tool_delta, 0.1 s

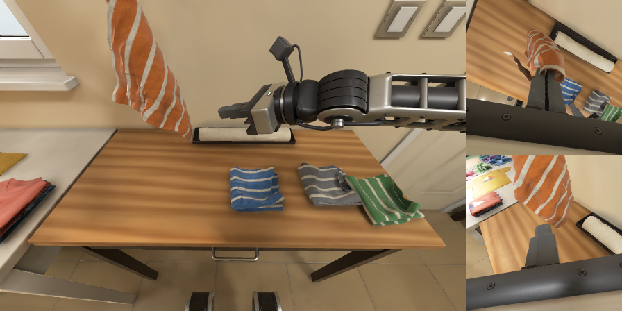R -17 190 316, -82 37 43, 46 -1 89, 0. L -213 -24 409, 1 96 29, 97 -8 24, 2. Base. Head 0 46. Camera 1259, 0 72 70, 100 0 0

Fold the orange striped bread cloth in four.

R500498499495501502501 L502511500500500483501
